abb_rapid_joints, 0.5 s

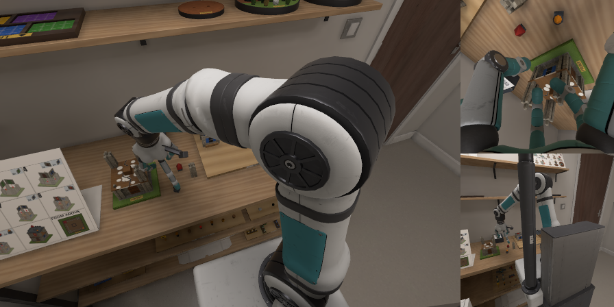R joints -34 6 115 -14 44 -48, 507 254 173, 31 1 -95, -2 100 0, 39, tips 0 -28 147, 112 -36 129, 16 22 146, -16 22 146, -111 -36 131. Torso joints 624. Base. Head -18 49. Camera 15 164 717, 62 -20 -76, -30 -95 0
MoveAbsJ [-34.2,6.4,114.6,-13.8,44.3,-48.5], vmax, fine, tool0;
g_MoveTo 38.9;
Set_thumb [0.0,-27.7,146.6];
Set_index [112.4,-36.3,129.0];
Set_middle [16.2,22.3,146.3];
Set_ring [-15.8,21.9,146.2];
Set_little [-111.3,-36.2,130.6];
Set_torso [623.8];
Set_base [0.0,0.0,0.0];
Set_head [-17.7,49.4];

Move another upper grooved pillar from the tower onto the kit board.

MoveAbsJ [-41.5,12.3,105.1,-15.3,49.6,-40.7], vmax, fine, tool0;
g_MoveTo 39.3;
Set_thumb [0.0,-27.6,146.6];
Set_index [112.4,-36.3,128.9];
Set_middle [16.3,22.4,146.2];
Set_ring [-16.2,22.5,146.2];
Set_little [-112.3,-36.0,130.1];
Set_base [-0.2,-0.2,0.0];
Set_head [-17.5,49.3];
